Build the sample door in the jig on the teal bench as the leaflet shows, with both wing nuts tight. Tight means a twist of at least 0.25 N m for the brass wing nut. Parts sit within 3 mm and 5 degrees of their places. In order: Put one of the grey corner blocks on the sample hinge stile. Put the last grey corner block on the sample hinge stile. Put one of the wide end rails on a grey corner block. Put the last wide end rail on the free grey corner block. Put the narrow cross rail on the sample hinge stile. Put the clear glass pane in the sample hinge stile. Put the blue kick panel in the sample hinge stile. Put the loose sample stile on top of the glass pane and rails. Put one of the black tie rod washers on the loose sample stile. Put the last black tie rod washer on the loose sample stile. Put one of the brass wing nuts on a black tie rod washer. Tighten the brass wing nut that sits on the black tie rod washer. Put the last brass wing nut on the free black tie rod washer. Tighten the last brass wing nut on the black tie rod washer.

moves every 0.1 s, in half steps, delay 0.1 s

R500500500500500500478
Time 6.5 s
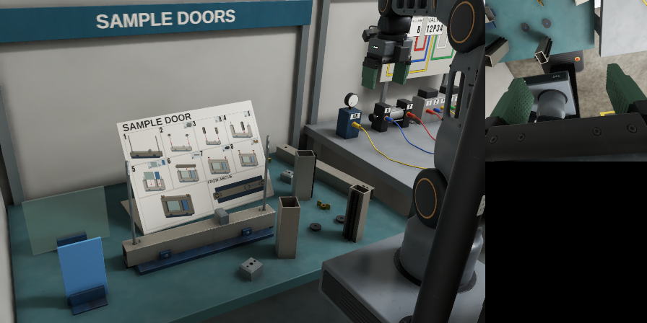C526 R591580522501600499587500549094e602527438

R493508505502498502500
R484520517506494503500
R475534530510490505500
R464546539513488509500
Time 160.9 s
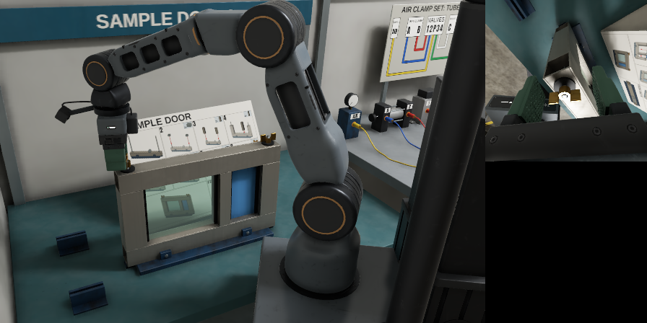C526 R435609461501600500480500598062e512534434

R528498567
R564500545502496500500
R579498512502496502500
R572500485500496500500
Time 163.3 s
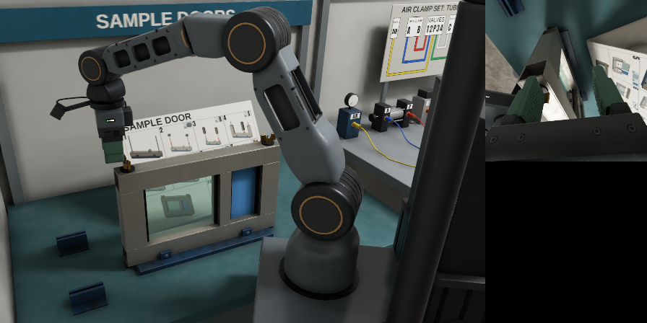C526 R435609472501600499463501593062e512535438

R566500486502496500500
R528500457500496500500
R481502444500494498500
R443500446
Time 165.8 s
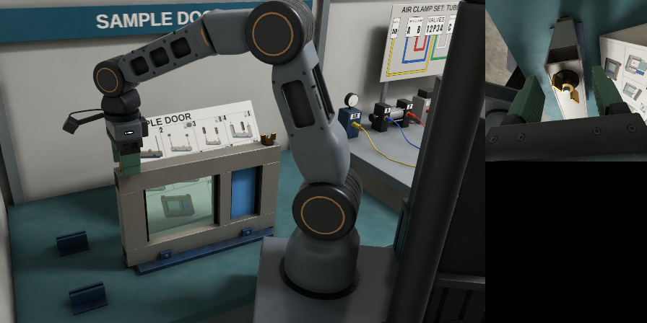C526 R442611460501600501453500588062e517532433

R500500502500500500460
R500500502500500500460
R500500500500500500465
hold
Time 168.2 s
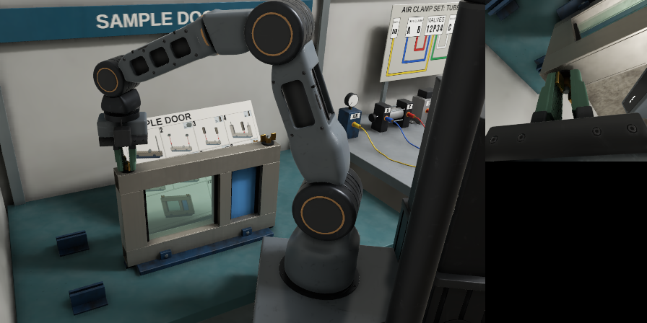C526 R442611460501600500598499519014e517532433

hold
R500498500500522500500
R500498500500540500500
R500498500500542500500
R500498500500532500500
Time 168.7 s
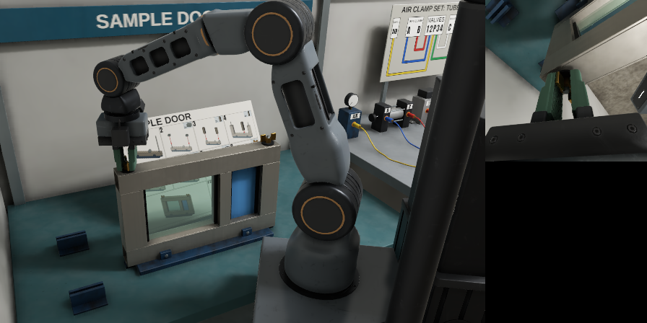C526 R442611460501600500600499506014e517532433

R500498500500518500500
hold
hold
R500498500500504500522
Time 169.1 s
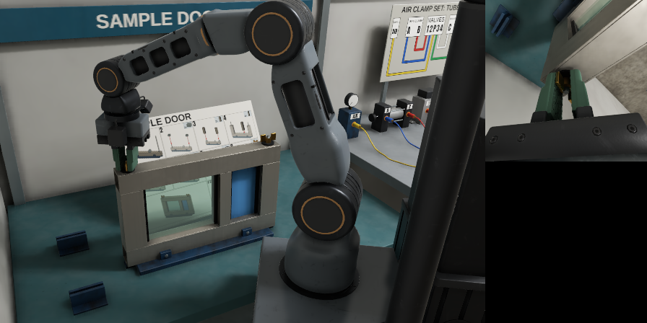C526 R442612460501600500600499492014e517532433

hold
hold
hold
hold
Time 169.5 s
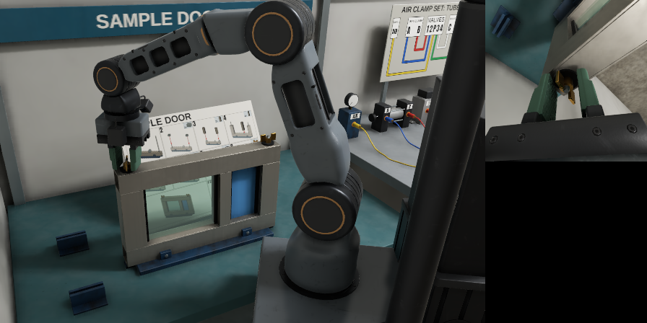C526 R442611460501600500600499491033e517532433

hold
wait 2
R500482500500500500540
R502460498500500500540
R517442494500500500540
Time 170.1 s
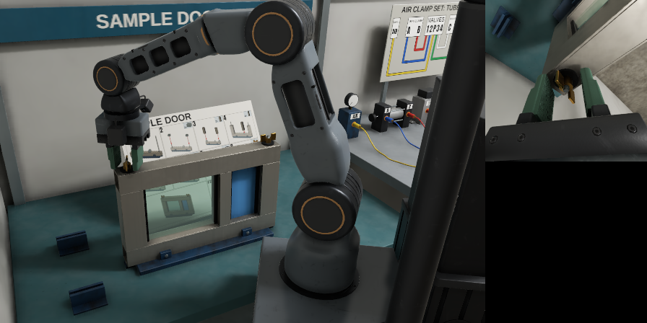C526 R442610460501600500600499490036e518532433

R535436489500500500540
R554448483500500500540
R562464480500500500540
R556476481500500500540
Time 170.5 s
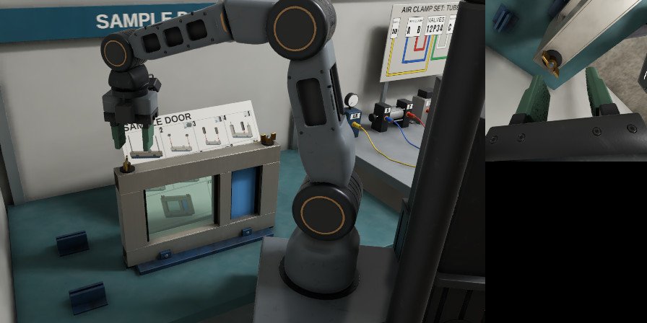C526 R449598457501600500600499490052e527529429

R544484486500500500532
R523494492
hold
R500500500
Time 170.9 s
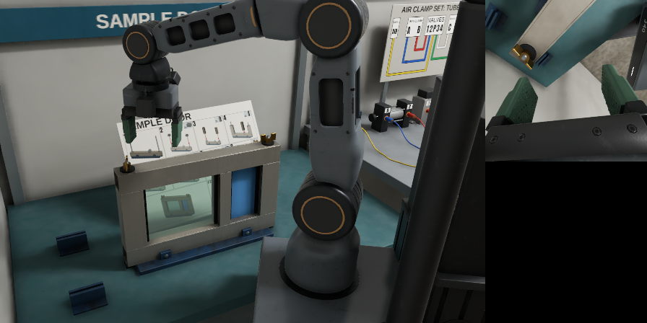C526 R459594454500600500600500490088e537527426

hold
hold
hold
hold
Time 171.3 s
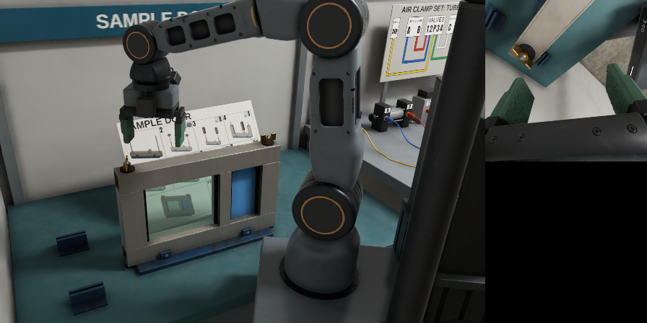C526 R459594454501600500600499490093e537527426

hold
hold
hold
hold
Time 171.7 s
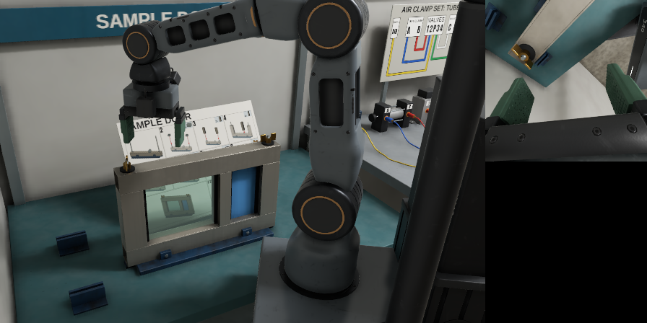C526 R459594454501600500600499490093e537527426

done
